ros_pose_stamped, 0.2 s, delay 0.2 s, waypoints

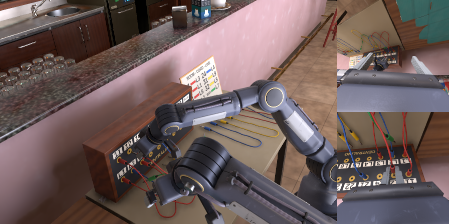R 594 127 176, 57 0 -82, 0 100 0, 12. L 312 331 326, 53 -28 -80, 47 88 0, 110. Base. Camera 3 719 832, 53 -68 -51, -81 -57 -8
right_pose: {position: {x: 0.5937, y: 0.1273, z: 0.1759}, orientation: {x: 0.000, y: 0.954, z: 0.002, w: 0.301}}
right_gripper: {position: 0.0125}
left_pose: {position: {x: 0.3119, y: 0.3315, z: 0.3263}, orientation: {x: 0.227, y: 0.921, z: -0.078, w: 0.307}}
left_gripper: {position: 0.1100}
base: {forward: 0.0000, left: 0.0000, turn_left: 0.000}

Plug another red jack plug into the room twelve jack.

right_pose: {position: {x: 0.5936, y: 0.1278, z: 0.1767}, orientation: {x: 0.000, y: 0.954, z: -0.001, w: 0.299}}
right_gripper: {position: 0.0004}
left_pose: {position: {x: 0.3119, y: 0.3318, z: 0.3261}, orientation: {x: 0.227, y: 0.921, z: -0.078, w: 0.307}}
base: {forward: -0.0002, left: -0.0005, turn_left: 0.001}
